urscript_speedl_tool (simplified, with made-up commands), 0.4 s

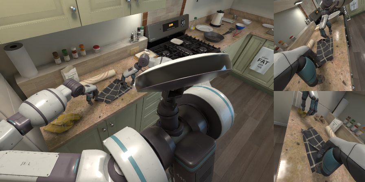R -33 825 912, 1 100 0, -100 1 -5, 28, tips 22 34 153, 30 82 155, 6 82 155. L -272 768 667, -1 100 1, -24 0 -97, 38, tips 21 -29 153, 30 -87 155, 6 -87 154. Base. Camera 1796, 3 71 71, 100 -4 0

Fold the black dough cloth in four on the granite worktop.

right: speedl(in_tool([-0.002, 0.004, 0.037, 0.00, 0.00, 0.00]), a=5)
right: rq_move(196)
right: set_thumb([0.000, 0.000, 0.000])
right: set_index([0.000, 0.000, 0.000])
right: set_middle([0.000, 0.000, 0.000])
left: speedl(in_tool([0.000, 0.000, 0.000, 0.00, 0.00, 0.00]), a=5)
left: rq_move(174)
left: set_thumb([0.000, 0.000, 0.000])
left: set_index([0.000, 0.000, 0.000])
left: set_middle([0.000, 0.000, 0.000])
set_base([0.000, 0.000, 0.000])
